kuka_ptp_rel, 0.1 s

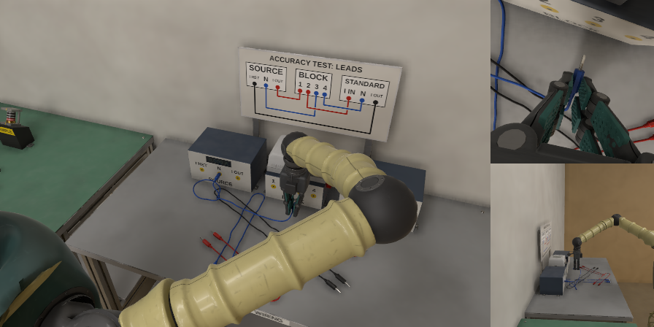R joints 121 47 45 100 -72 -67 38, 760 -320 66, -1 0 -100, 5 -100 0, 11. Torso joints 640. Base. Camera -143 -604 975, 71 35 -61, 42 -91 -4

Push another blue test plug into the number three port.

PTP_REL {A1 -0.13, A2 -0.28, A3 0.07, A4 -0.56, A5 0.25, A6 -0.05, A7 -0.32}
GRIP(0.0)
